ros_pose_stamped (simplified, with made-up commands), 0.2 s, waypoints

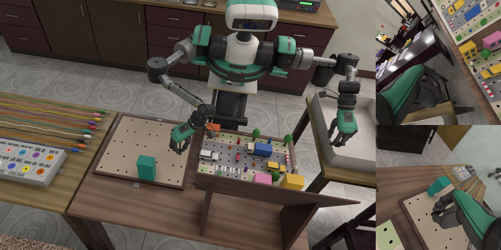R 584 -200 941, 1 -1 -100, 47 -88 1, 5, tips 16 36 124, 24 55 125, 6 56 126, -10 43 56, -22 42 51. L 458 418 1024, 0 0 -100, -99 -17 0, 25, tips 15 -27 124, 24 -67 125, 7 -67 125, -10 -40 66, -22 -39 60. Base. Camera 1218 -101 1790, -68 -8 -73, -17 98 5
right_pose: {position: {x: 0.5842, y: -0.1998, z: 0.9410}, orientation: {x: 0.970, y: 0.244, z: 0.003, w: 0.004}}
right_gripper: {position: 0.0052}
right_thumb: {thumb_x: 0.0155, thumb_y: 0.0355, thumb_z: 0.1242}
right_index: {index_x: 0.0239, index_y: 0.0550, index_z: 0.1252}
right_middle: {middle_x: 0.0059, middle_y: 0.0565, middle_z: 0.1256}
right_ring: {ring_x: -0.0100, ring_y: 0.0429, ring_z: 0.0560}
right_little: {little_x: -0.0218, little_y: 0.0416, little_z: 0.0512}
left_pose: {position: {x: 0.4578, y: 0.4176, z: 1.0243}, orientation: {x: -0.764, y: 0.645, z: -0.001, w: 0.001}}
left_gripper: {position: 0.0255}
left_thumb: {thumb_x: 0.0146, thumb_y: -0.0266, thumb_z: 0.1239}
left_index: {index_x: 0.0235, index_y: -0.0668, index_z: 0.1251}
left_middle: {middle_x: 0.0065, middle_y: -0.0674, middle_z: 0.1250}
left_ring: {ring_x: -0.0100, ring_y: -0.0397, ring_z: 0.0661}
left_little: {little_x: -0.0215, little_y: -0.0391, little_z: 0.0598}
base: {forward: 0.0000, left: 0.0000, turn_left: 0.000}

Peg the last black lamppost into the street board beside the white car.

right_pose: {position: {x: 0.5606, y: -0.1069, z: 0.9120}, orientation: {x: 0.986, y: 0.169, z: 0.002, w: 0.008}}
right_gripper: {position: 0.0000}
right_thumb: {thumb_x: 0.0157, thumb_y: 0.0513, thumb_z: 0.1186}
right_index: {index_x: 0.0222, index_y: 0.0482, index_z: 0.1228}
right_middle: {middle_x: 0.0055, middle_y: 0.0466, middle_z: 0.1208}
right_ring: {ring_x: -0.0101, ring_y: 0.0432, ring_z: 0.0558}
right_little: {little_x: -0.0212, little_y: 0.0410, little_z: 0.0512}
left_pose: {position: {x: 0.4572, y: 0.4173, z: 1.0247}, orientation: {x: -0.764, y: 0.645, z: 0.000, w: 0.003}}
left_gripper: {position: 0.0260}
left_thumb: {thumb_x: 0.0148, thumb_y: -0.0262, thumb_z: 0.1239}
left_index: {index_x: 0.0235, index_y: -0.0665, index_z: 0.1251}
left_middle: {middle_x: 0.0066, middle_y: -0.0674, middle_z: 0.1249}
left_ring: {ring_x: -0.0102, ring_y: -0.0397, ring_z: 0.0657}
left_little: {little_x: -0.0212, little_y: -0.0392, little_z: 0.0594}
base: {forward: 0.0000, left: -0.0001, turn_left: 0.000}
